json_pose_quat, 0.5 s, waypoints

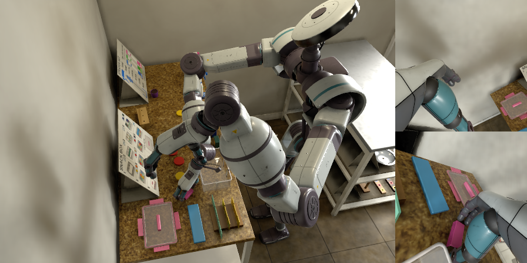R 614 118 27, 12 -13 -98, 82 58 3, 70, tips 21 9 153, 34 100 155, 9 100 155. L 664 447 698, 0 0 -100, -100 0 0, 119, tips 21 14 152, 30 -130 154, 6 -130 154. Base. Camera 703 981 1398, -12 -67 -73, -98 21 -3
{"right": {"position": [0.614, 0.118, 0.027], "rotation": [0.085, 0.458, 0.884, -0.029], "gripper": 0.070, "thumb": [0.021, 0.009, 0.153], "index": [0.034, 0.100, 0.155], "middle": [0.009, 0.100, 0.155]}, "left": {"position": [0.664, 0.447, 0.698], "rotation": [0.001, -0.706, 0.708, 0.002], "gripper": 0.119, "thumb": [0.021, 0.014, 0.152], "index": [0.030, -0.130, 0.154], "middle": [0.006, -0.130, 0.154]}, "base": [0.000, 0.000, 0.000]}

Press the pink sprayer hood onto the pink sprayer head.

{"right": {"position": [0.614, 0.118, 0.048], "rotation": [0.085, 0.462, 0.882, -0.030], "gripper": 0.076, "thumb": [0.021, 0.010, 0.153], "index": [0.034, 0.106, 0.155], "middle": [0.009, 0.106, 0.155]}}
